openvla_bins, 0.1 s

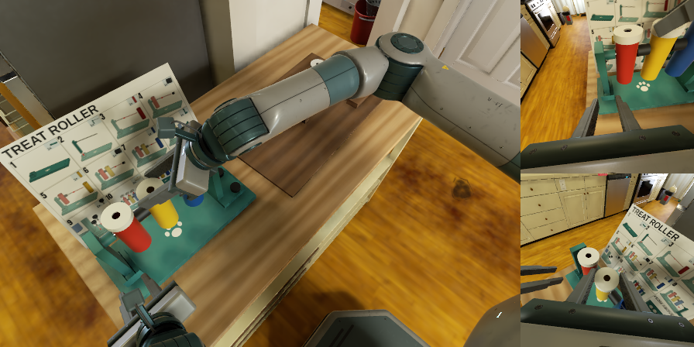R -220 29 607, -72 38 57, -2 -84 54, 56. L -246 231 606, -54 -7 84, 69 -61 39, 40. Base. Camera 1623, 0 -54 -84

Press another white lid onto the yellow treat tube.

128 129 129 128 128 128 91 128 128 128 128 128 128 79 128 128 128
